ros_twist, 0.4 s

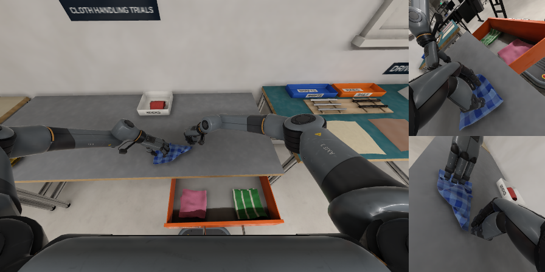R 579 69 844, 0 0 -100, 47 88 0, 0, tips 17 40 124, 24 54 125, 6 52 125, -13 52 121. L 499 239 847, 2 0 -100, 0 100 0, 29, tips 17 -24 123, 26 -70 125, 6 -70 125, -15 -70 121. Base. Head 0 52. Camera 125 0 1485, 62 0 -79, 0 -100 0

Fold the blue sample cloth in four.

right_twist: {linear: {x: -0.004, y: 0.004, z: -0.015}, angular: {x: 0.00, y: 0.00, z: -0.02}}
right_gripper: {position: 0.000}
right_thumb: {thumb_x: 0.002, thumb_y: 0.023, thumb_z: -0.010}
right_index: {index_x: -0.001, index_y: -0.009, index_z: -0.004}
right_middle: {middle_x: 0.000, middle_y: -0.008, middle_z: -0.005}
right_ring: {ring_x: 0.000, ring_y: 0.000, ring_z: 0.000}
left_twist: {linear: {x: -0.009, y: 0.003, z: -0.016}, angular: {x: 0.00, y: 0.00, z: 0.00}}
left_gripper: {position: 0.029}
left_thumb: {thumb_x: 0.000, thumb_y: 0.000, thumb_z: 0.000}
left_index: {index_x: 0.000, index_y: 0.000, index_z: 0.000}
left_middle: {middle_x: 0.000, middle_y: 0.000, middle_z: 0.000}
left_ring: {ring_x: 0.000, ring_y: 0.000, ring_z: 0.000}
cmd_vel: {linear: {x: 0.000, y: 0.000}, angular: {z: 0.000}}
head: {pan: 0.00, tilt: 0.00}
